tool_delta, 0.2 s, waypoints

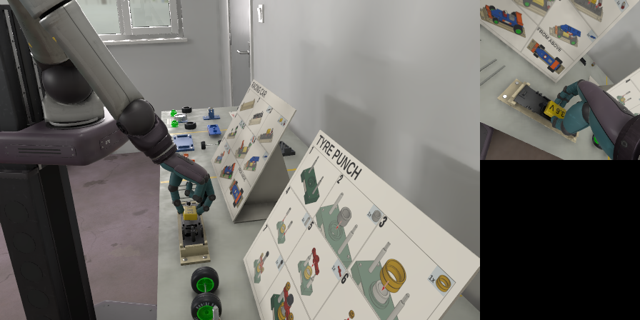R -123 422 814, -7 99 -9, 98 9 17, 25, tips 15 26 124, 23 66 125, 7 66 125, -10 43 56, -22 42 50. Base. Camera 482, -1 35 93, 100 3 0

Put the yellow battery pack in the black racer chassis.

R500502506500500500486t501513497i499493498m500494497r500500500l501498502 B500500500
